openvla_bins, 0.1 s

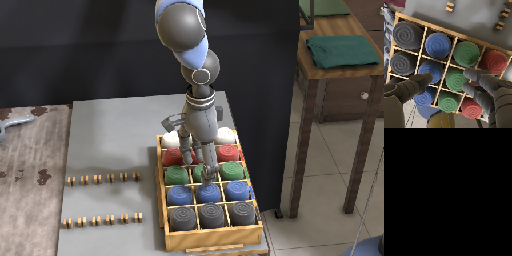R 18 86 1259, 1 79 62, -35 -58 74, 57, tips 0 -40 177, 15 39 178, -15 39 178. Camera 972, -1 -79 -61

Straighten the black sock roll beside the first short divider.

124 136 118 128 110 114 96 128 128 128 128 128 128 128 128 128
